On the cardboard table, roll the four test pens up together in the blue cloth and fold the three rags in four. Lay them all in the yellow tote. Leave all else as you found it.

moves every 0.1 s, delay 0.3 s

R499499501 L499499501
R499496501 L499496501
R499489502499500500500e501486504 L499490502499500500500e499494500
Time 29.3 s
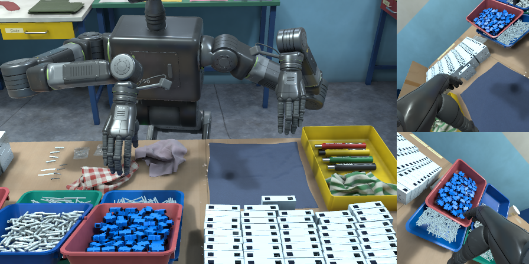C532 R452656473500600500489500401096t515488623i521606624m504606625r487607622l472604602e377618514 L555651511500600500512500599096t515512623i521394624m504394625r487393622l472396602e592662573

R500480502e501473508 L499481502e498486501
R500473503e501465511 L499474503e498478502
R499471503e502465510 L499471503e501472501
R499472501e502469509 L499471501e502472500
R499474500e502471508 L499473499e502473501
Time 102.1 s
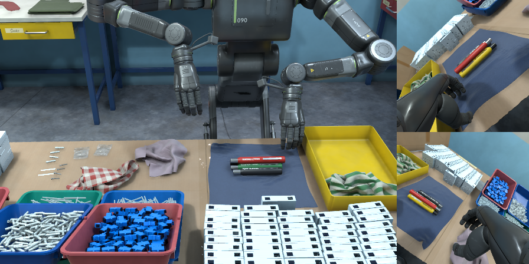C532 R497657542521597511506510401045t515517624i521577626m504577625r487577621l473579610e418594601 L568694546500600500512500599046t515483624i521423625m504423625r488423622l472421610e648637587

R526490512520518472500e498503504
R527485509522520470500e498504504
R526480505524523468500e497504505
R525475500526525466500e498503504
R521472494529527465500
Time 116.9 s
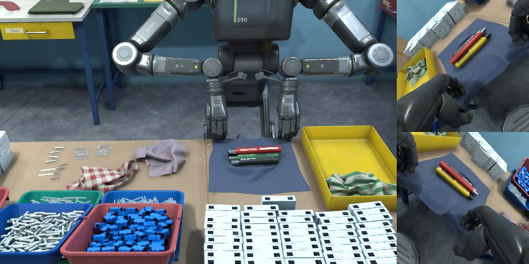C532 R515697567499600508512508401045t515517624i521576625m504577625r488577621l473579610e434641602 L569697568500600508510492599046t515484624i521423626m504423625r488423622l472421610e651643595

R500505506485499498500 L500503505485501501500i500500499
R501505504485500497500i500499500 L499503503484500502500i500498500
R501505503485500497500 L499504502484500502500e500509511
R500506503484500497500m500498500 L499505503484500502500e499508510
R501506503484500497500 L499505502484500502500
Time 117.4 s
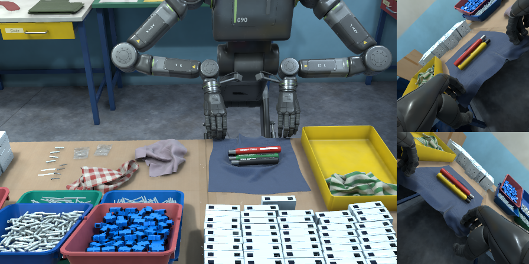C532 R515699569503598479515479403046t515517624i521577626m504578626r488577621l473579610e432644611 L570699570498598479513521597045t515484624i521424625m504423625r488423622l472421610e653647603

R501506503484500498500m499498500e502507511 L499505502484500502500
R502506503485500498500e503508509 L499505502484500502500
R501506503485500497500m500498499e504509510 L499504502484500502500
R501506503485500497500m500498499e504510510 L499505502485500502500
R501505501485500497500 L499505501486500502500
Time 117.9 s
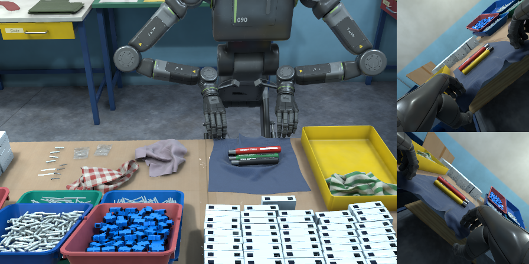C532 R516701569507588453514452413046t515517624i521577626m503578626r488577621l473579610e432648618 L569701570494588452511548587046t515484624i521423626m504423625r488423622l472421610e652652608

R502505499487499498500 L499504499487500501500
R501504495491500498500m500498499 L500503495490500501500
R501503490495500499500m501499500 L500502490
R500502485 L500502486498500500500
R500502483499500500500 L500501483499500500500
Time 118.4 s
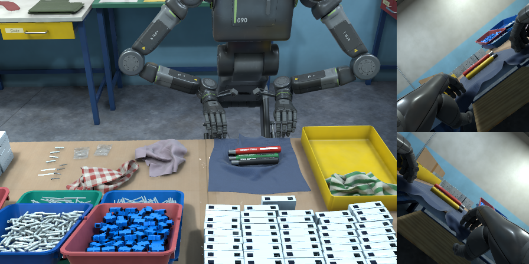C532 R516703569510575435511434426045t515517624i521577626m503576625r487577621l473579610e435653621 L569703569492575434510566574046t515484624i521423626m504423625r488423622l472421610e649656612

R500501485 L501501486
hold
L501500497500500500500
hold
hold
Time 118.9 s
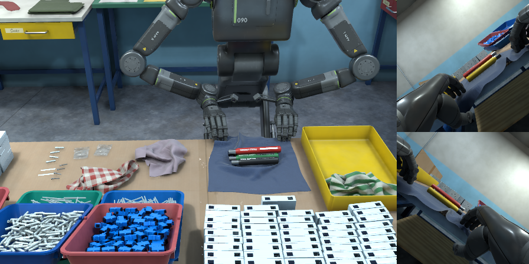C532 R516703563510574433512432427046t515517624i521577625m504577625r488577621l473579610e436653619 L569703564491574433510567573046t515484624i521423626m504423625r488423622l472421610e649656610

hold
Rm499499500
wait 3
L499501499499500500500t500504500i500495500m500496500r500495500l500495500
Ri500499499 L498502500496500501500t500507500i500492500m500493500r500493500l500493500
L497503502494500501500
Ri500499500m500498501 L497503502494500501500i500497500e492505500
L497503501494500501500t500503500i500498500m500498500r500498500l500498500
L498502499495499501500
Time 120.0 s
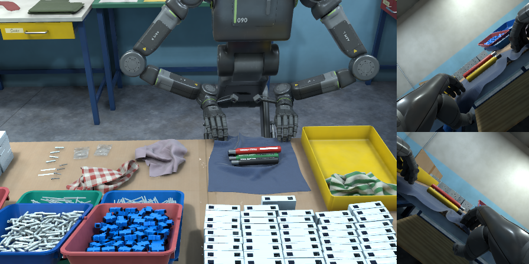C532 R516703563510574433512432427046t515517624i521577625m504577625r488577621l473579610e436653619 L568704564491572431509570571056t515488624i521417626m504418625r488417622l472415610e647657611

Ri500501500m501498500 L499502499497500500500
L499500496
L500500494499500500500
L500499493
L500499494
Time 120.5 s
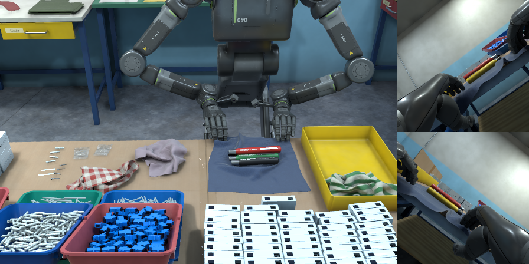C532 R516703563510574433512432427046t515517624i521577625m504577626r488577621l473579610e436653619 L567705564490565425509576565062t515492624i521415626m504415625r488415622l472412610e645658611

Rm500498499 L500500494
L500500494t500495500i500504500m500504500r500504500l500503500
L500499495501500500500
R500501499 L500497497503500500500i500504500m500504500r500504500l500503499
L500496499505500500500t501493500i500503500l500502499
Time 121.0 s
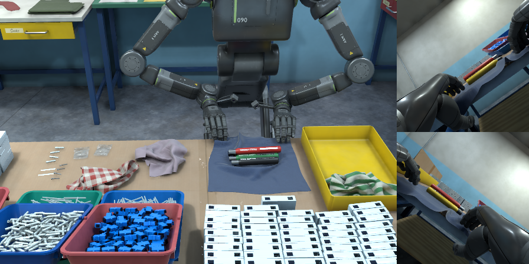C532 R516703563510574433512432427046t515517624i521577625m504577625r488577621l473579610e436653619 L567705561490565424508576564062t515492624i521415626m504415625r488415622l472412610e644658610

L500495500506500499500t501500500i500501500l500501500
L500496501507500499500t500496500i500505500m500505500r500505500l500505500
L500496502507500499500t500496500i500505500l500506500
L500496503506500500500i500505500m500505500r500505500
L500495503506500500500t500492499i500505499m500502500r500506500l500506500
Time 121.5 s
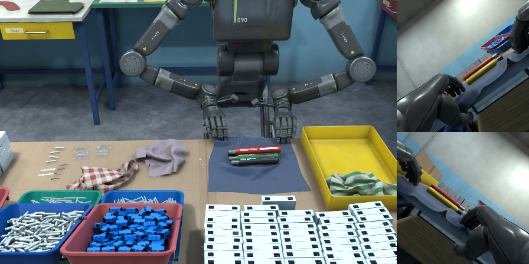C532 R516703563510574433512432427046t515517624i521577625m504577625r487577621l473579610e436653619 L567703560491570429509571570051t515485624i521420626m504420625r488419622l472417609e646657609

L500495503506500499500t499500500i500501500r500501500l500501500e504495496
L500496503506500499500t500501500
hold
Lt500501500
hold
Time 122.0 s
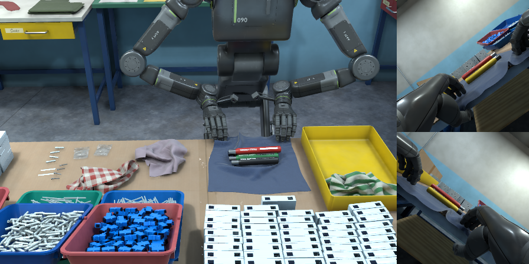C532 R516703563510574433512432427046t515517624i521577625m504577625r488577621l473579610e436653619 L567701563492578438510562578040t515480624i521426626m504425625r488426622l472424609e648655608

Rm499497500
Rt500501500i500499500r500498500 Lt500499500i500503500m500501500r500502500l500503500
R500500500t500505500i500495500m500495500r500495500l500497500 L501498499501500500500t500495500i500506500m500505500r500505500l500506500
R499499501t500506500i500494500m500493500r500494500l500495500 L502497500t500494500i500507500m500506500r500507500l500507500
R499497501502500500500t500511500i500489500m500488500r500490500l500490500 L502497500502500500500t500489500i500506500m500510500l500506500
R499497502503501500500t500510500i500488500m500487500r500495500l500489500 L502497500503500499500t500496500i500506500m500505500r500506500l501505500
R499498502504501501500t500503500i500498500m501498499r500496500l500495500 L502497500503500499500t500496500i500505500m500505500r500506500l501505500
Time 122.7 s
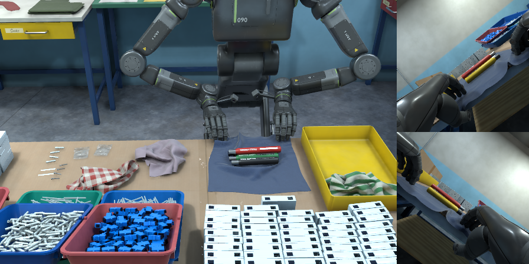C532 R516703563510574433512432427038t515521624i521574625m504575626r488572621l472575610e436653619 L567701563492579440510561579030t515476624i521432626m504430625r488431622l472430609e648654608

R499499502505500501500t500509498i500494499m501495498r500495500l500495500 L501497500t500499500i500502500m500501500r500507500l500506500
R499498501506500501500t500507499m500495498r500494500l500496500 L500498500502500500500t500493498i500504498m500502499r500506500l500505500
R500497500506500501500t500507499m500494499 L500498499503500500500t501486496i500507498m500504499r500505500l500504500
R500497500507500501500t500502499 L500498500503500500500t501484495i500509498m500504499
R501497500507500501500t500503499i499495499m500496499r500498500l500498500 L500498500503500500500
